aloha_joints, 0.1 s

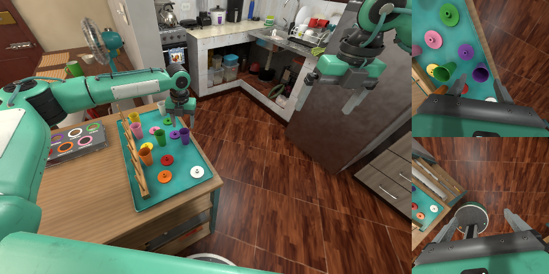R joints 114 51 -91 108 -70 102 -121, 522 -249 324, 0 0 -100, 0 -100 0, 110. L joints 90 36 -93 92 90 -88 59, 630 170 118, -1 1 -100, 5 -100 -1, 65. Torso joints 566. Base. Camera 136 9 578, 68 9 -72, 13 -99 0
[1.573, 0.621, -1.618, 1.610, 1.569, -1.536, 1.037, 0.59, 1.987, 0.890, -1.592, 1.888, -1.226, 1.772, -2.110, 1.00, 0.566, 0.000, 0.000, 0.000]

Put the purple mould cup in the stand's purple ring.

[1.555, 0.619, -1.622, 1.609, 1.553, -1.517, 1.038, 0.59, 1.987, 0.891, -1.592, 1.889, -1.225, 1.772, -2.110, 1.00, 0.567, 0.000, 0.000, 0.000]
